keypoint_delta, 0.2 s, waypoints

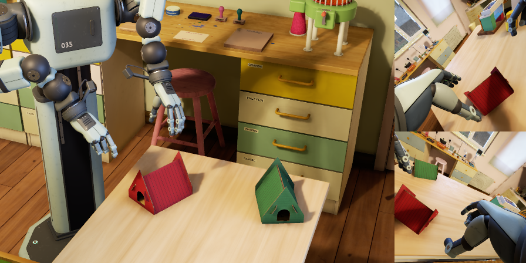R -229 857 1351, 22 96 20, 67 0 -74, 42, tips 13 2 99, 13 76 99, 5 37 62, -9 34 55. L -90 857 1480, -18 97 -16, -67 0 74, 79, tips 13 6 104, 17 -85 105, 3 -85 105, -11 -85 102. Base. Camera 1046, 0 51 86, 100 -1 0

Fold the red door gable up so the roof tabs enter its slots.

R500493503493501500499501494t500500500i500500500m500500500r500500500 L503496509498498496492499503t500500500i500500500m500500500r500500500
